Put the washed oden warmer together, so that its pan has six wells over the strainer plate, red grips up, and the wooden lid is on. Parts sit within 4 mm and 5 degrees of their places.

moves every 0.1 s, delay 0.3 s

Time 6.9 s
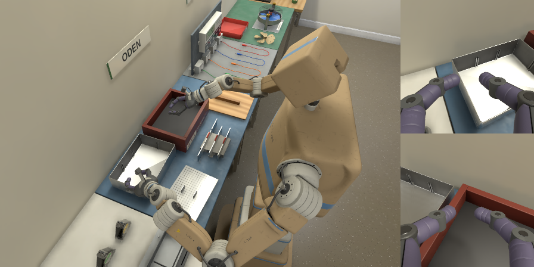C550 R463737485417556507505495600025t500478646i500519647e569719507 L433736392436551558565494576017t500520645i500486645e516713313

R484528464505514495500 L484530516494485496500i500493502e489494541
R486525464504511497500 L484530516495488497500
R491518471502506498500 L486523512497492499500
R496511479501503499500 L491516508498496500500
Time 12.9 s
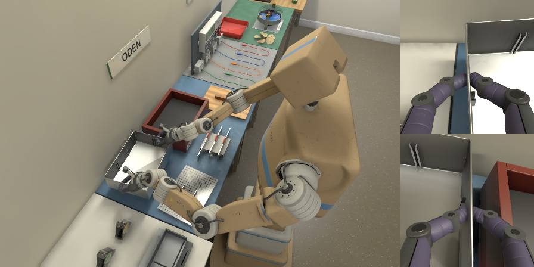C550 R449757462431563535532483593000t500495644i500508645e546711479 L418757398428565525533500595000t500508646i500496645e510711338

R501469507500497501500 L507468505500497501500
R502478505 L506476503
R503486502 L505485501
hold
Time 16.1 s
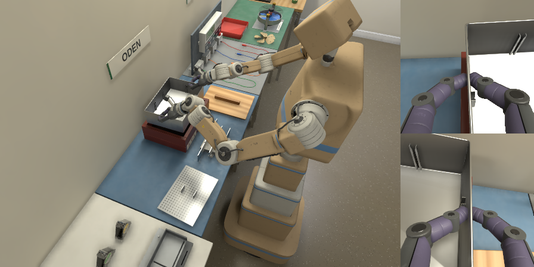C550 R488737540433563539537483591000t500495644i500508645e588709548 L453737478429565529538500593000t500508646i500496645e531710404

R504502501 L502502501
R505508502500501501500 L502507503500501501500
R505511502500502501500 L502509504500502501500
R504510502500502501500 L501509503500502501500
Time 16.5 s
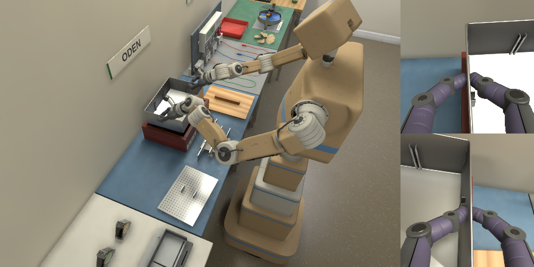C550 R488737540433563539537483591000t500495644i500508645e588709548 L453737478429564529538500593000t500508646i500496645e531710404

R503510500 L502510501
R503513499 L502512499
R502517499 L502517499
R502520500 L502520499
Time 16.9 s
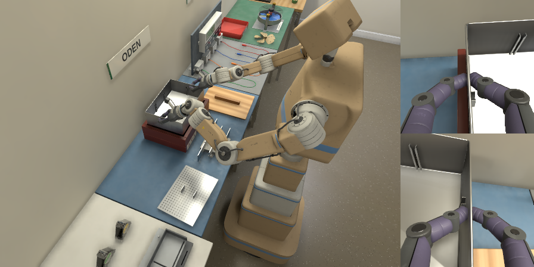C550 R489742541433562541540483590000t500495644i500508645e589710549 L453742480429564531540500592000t500508646i500496645e532710404

R502518500 L502517500
R502514500 L502514500
R502510500 L502510499
R502507499 L502507499
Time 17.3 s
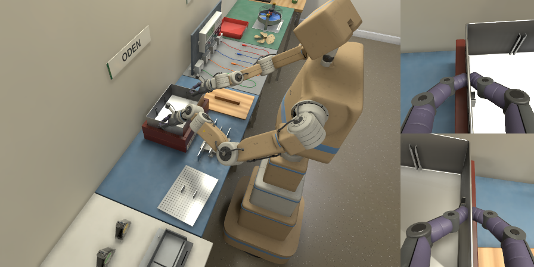C550 R489752541433562541540483590000t500495644i500508645e590712547 L453752479429564531540500592000t500508646i500496645e533712405

R502505499 L502504499
R502502500 L502503499
R502500500
hold
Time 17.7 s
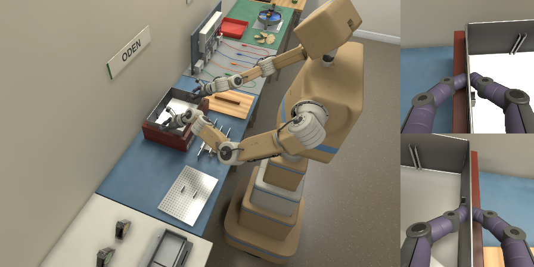C550 R489756541433562541540483590000t500495644i500507645e590713546 L453756479429564531540500592000t500508646i500496645e534712405

hold
Rt500519490i500469480 L501499500t500478488i500530479
Rt500507497i500488495 L501498500t500492497i500511495e497496502
Rt500499500i500501500 Lt500501500i500499500e497496502
R501496500t500497500i500503500 L501497499t500503500i500497500
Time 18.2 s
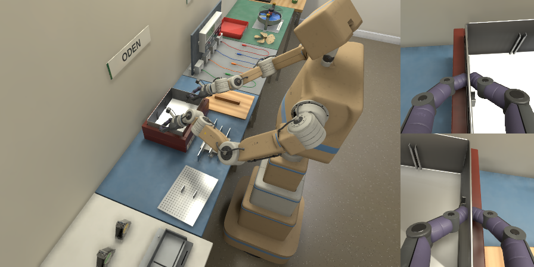C550 R489757541433562541540483590000t500495644i500508645e590713546 L453757479429564531540500592000t500508646i500496645e534713406

R501488500t500495500i500504500 L501489499t500505500i500496500
R501479500t500498500i500501500 L502479500t500508499i500490500
R502471500t500492500i500507500e496493506 L502470500i500490501
R502466500t500480501i500519501 L502466499t500503500i500493501
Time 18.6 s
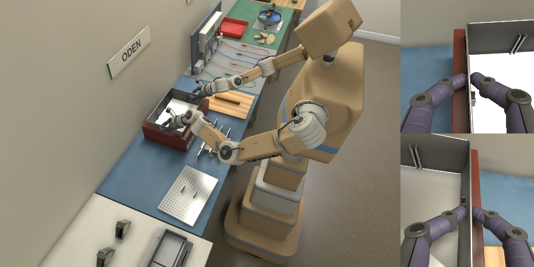C550 R489756541433562541540483590002t500492645i500510646e590713546 L453757479429564531540500592002t500512646i500493645e533712405

R501471500t500469501i500531501 L501471499
R501479500t500463501i500538501 L501479499
R501488499t500470500i500531500 L501488500i500499500
Ri500519499
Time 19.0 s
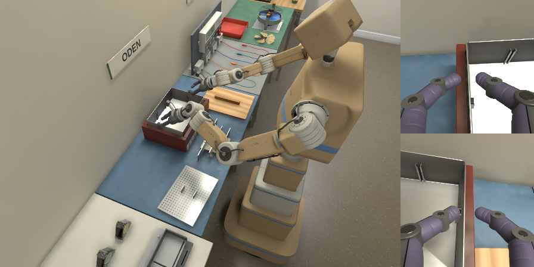C550 R489744541433562541539483590028t500477646i500522647e589711549 L453745479429564531540500592017t500518646i500484646e532711404

hold
R502499500
hold
hold
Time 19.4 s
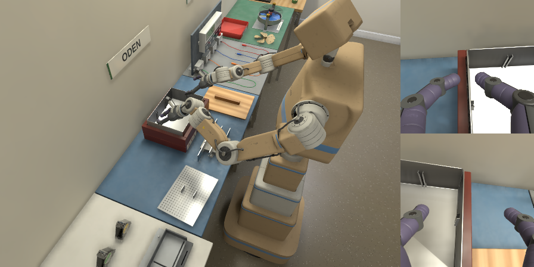C550 R489741541433562541539483590096t500443646i500556647e589710549 L453741479429564531540500592018t500518646i500483646e532710405

hold
R501500500 L501499500
hold
R502499500
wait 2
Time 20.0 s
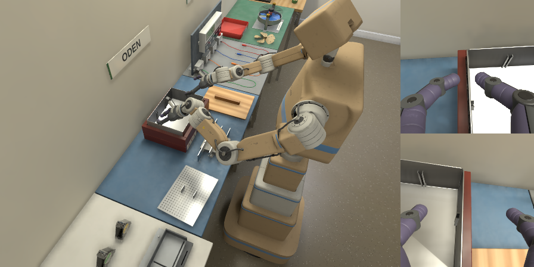C550 R489741541433562541540483590099t500442646i500557647e589710549 L453741479429564531540500592018t500518646i500483646e532710405

B500501503
B502503513
B504506528
B506509542
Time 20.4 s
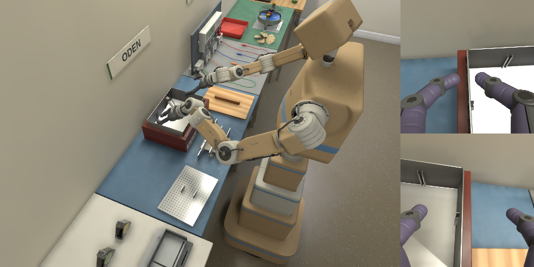C550 R490741541433562541540483590099t500442646i500557647e589710549 L453741480429564531540500592018t500518646i500483646e532710405

B507512554
B508514563
B509516570
B510517573
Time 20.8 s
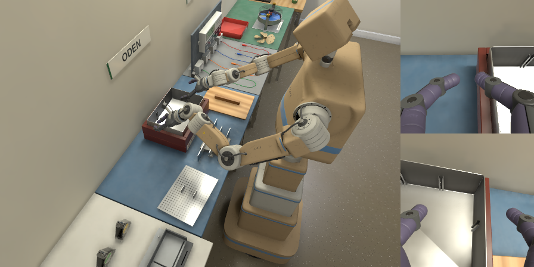C550 R479741526430562534531484594099t500442646i500557647e575710542 L449741462427564524531500595018t500518646i500483646e535710392

B510517574
B509515568
B508514562
B506512552
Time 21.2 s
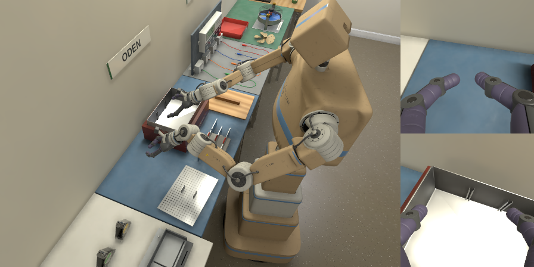C550 R463741495424562520513483598099t500442646i500557647e556710530 L445741426424564510513500599018t500518646i500483646e542710375

B505509540
B504506527
B502503511
hold
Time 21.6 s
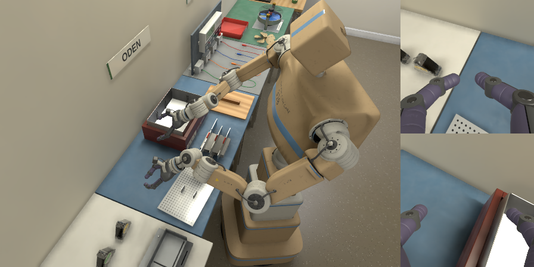C550 R453741457422562505493483598099t500442646i500557647e536710510 L449741386423564494493500600018t500518646i500483646e555710356

hold
hold
hold
hold
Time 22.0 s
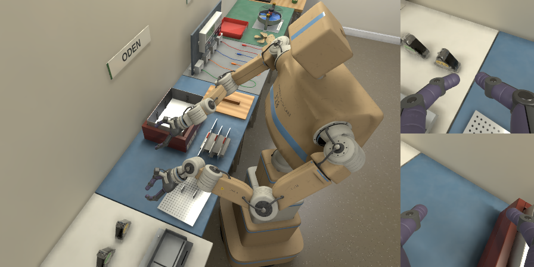C550 R452741451422562502490483598099t500442646i500557647e534710507 L450741380423564492489500599018t500518646i500483646e556710354

hold
hold
R508503493500498500500 L513496493500501501500
R514508486500495499500 L525494485500502501500
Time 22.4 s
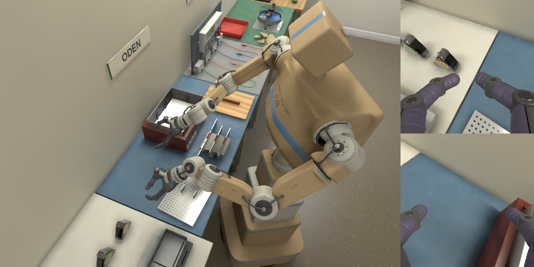C550 R452741451422562502490483598099t500442646i500557647e534710507 L450741380423564492489500599018t500518646i500483646e556710354

R519510480499491498500 L536493477501505503500
R520511478499487497500 L543491472501509504500e540520469
R520512479499485497500 L545490470501510505500e543516469
R519512480498485497500 L545491470501511506500e545510468
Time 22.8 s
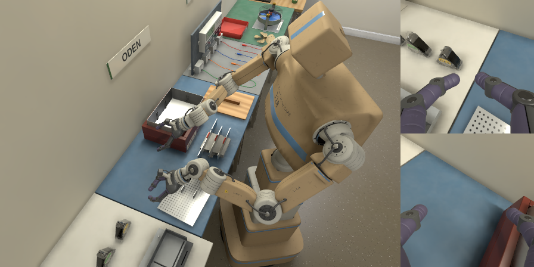C550 R454743448422563500486483598099t500442646i500557647e535711507 L455740377423563493491500600018t500518646i500483646e560713350

R519512480498484497500 L545491470501511506500
R519512479499484497500 L545491470502511505500
R519512479499484497500 L546491470502512505500
R520513479498484497500e508506495 L547491470501512505500
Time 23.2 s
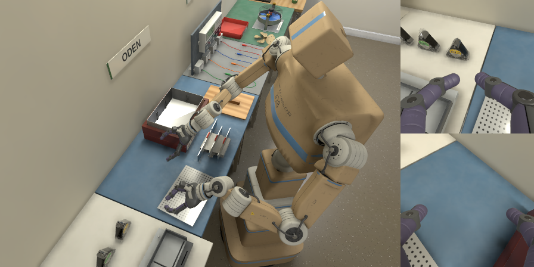C550 R463749438427566483466486593099t500442646i500557647e540717507 L474736365418557505505498600018t500518646i500483646e580721336

R519512480498485497500 L545491472501511505500
R519512480498484496500 L545490472501512506500
R519512480499484496500 L545490472501512506500
R519513480499485497500 L545490472502512506500
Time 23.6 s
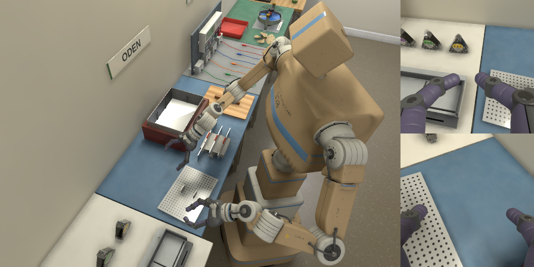C550 R472756427438569463442490581099t500442646i500557647e546721505 L496732350416549522524497597018t500518646i500483646e608714317

R519513479498485497500 L545490471502512506500
R518512480499484497500 L544490471501511506500
R518511480499485497500 L543491472501510505500
R517511481499488497500 L540491474501508504500
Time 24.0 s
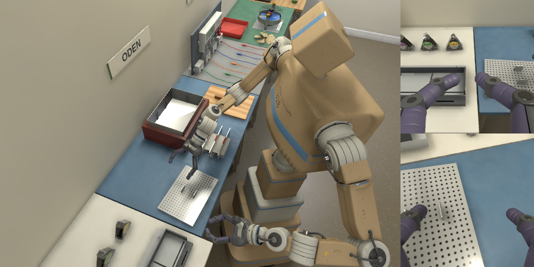C550 R479761418450571451426494567099t500442646i500557647e547722502 L512729339417542536538498592018t500518646i500483646e626706313

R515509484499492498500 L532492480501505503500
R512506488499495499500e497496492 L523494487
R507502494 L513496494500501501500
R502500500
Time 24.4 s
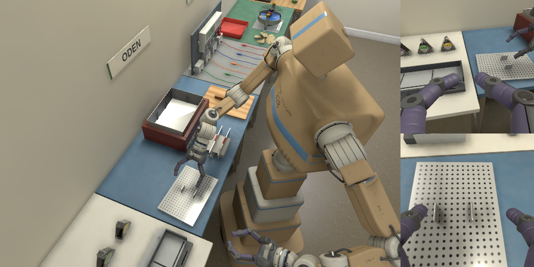C550 R487767408464572440413499550099t500442646i500557647e547721497 L530726327420536548551500586018t500518646i500483646e639700314

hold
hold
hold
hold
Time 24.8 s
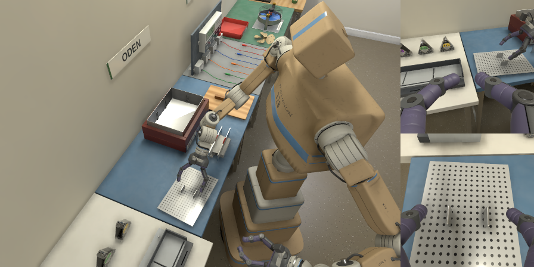C550 R490769405468572438411500546099t500442646i500557647e546720495 L537724323420534550553500585018t500518646i500483646e643698314

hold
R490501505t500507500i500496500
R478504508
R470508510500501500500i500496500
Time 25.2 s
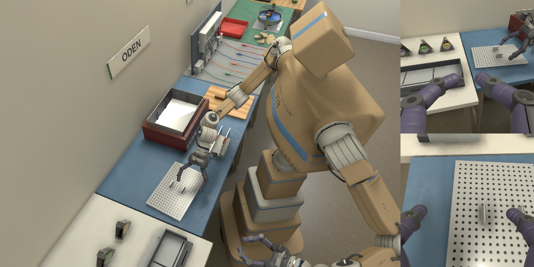C550 R490769405468572438411500546099t500442646i500557647e546720495 L536724323420534550553500585018t500518646i500483646e643698314

R471511509t500501500i500496500
R480514507i500496500
R491516505t500501500i500496500
R498515503t500502500
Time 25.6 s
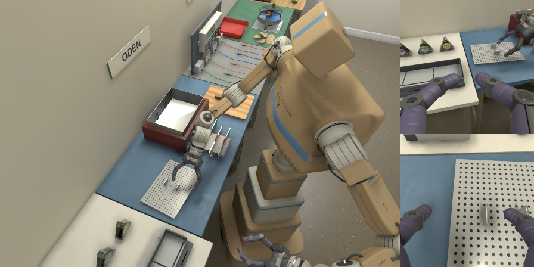C550 R482772407468572439412500547089t500448646i500554647e542716493 L536724323420534550553500585018t500518646i500483646e643698314

R501512502t500506500i500490500
R501508502t500503500i500496500
R501506502t500510500i500488500
R501504502i500495500
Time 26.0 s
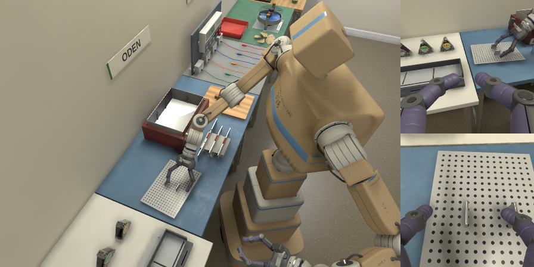C550 R476779409467572439412500547084t500449646i500550647e539711488 L536724323420534550553500585018t500518646i500483646e643698314

Rt500508500i500495500
Ri500496500
Rt500504500
Rt500511498i500484497
